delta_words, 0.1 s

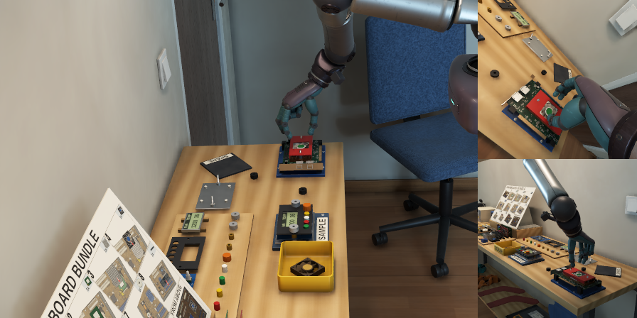R 89 844 1838, 0 100 0, -100 0 -10, 41, tips 15 19 124, 24 75 126, 7 75 126, -10 40 66, -21 39 60. Base. Camera 1756, -4 44 90, 100 8 0

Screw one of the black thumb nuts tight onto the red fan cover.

R left 1 up 2 near 37 ccw 29 close 7t500502500i500495500m500494500r500500500l500500500 B500500500
